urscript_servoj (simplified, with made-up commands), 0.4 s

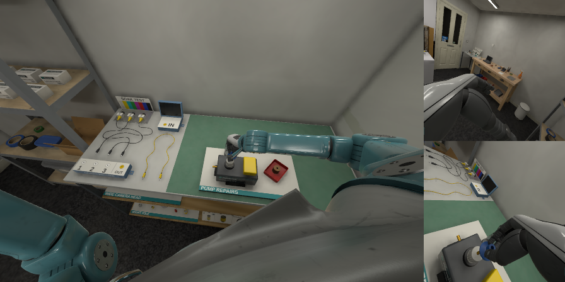R joints 22 58 -54 115 16 -62 69, 405 -289 998, -1 1 -100, 99 -14 -1, 10, tips 15 34 124, 21 60 125, 3 59 125. L joints 31 -9 4 137 114 99 -100, 409 409 1358, 79 38 -48, 43 -90 0, 96, tips 15 12 123, 21 -106 124, 4 -106 125. Torso joints 521. Base. Head -26 51. Camera 87 -33 1573, 57 -28 -78, -44 -90 0
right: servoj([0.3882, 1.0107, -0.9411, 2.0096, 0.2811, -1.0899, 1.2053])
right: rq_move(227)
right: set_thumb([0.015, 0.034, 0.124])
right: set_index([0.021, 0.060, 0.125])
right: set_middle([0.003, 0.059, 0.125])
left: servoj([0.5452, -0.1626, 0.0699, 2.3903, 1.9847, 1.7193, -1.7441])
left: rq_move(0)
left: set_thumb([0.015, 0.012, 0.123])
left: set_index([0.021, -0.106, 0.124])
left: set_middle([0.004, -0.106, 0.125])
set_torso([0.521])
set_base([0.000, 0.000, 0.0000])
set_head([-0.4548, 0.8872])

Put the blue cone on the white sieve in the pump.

right: servoj([0.3927, 0.9927, -0.9497, 1.9867, 0.2787, -1.0711, 1.1821])
right: rq_move(255)
right: set_thumb([0.016, 0.040, 0.122])
right: set_index([0.021, 0.056, 0.124])
right: set_middle([0.004, 0.055, 0.124])
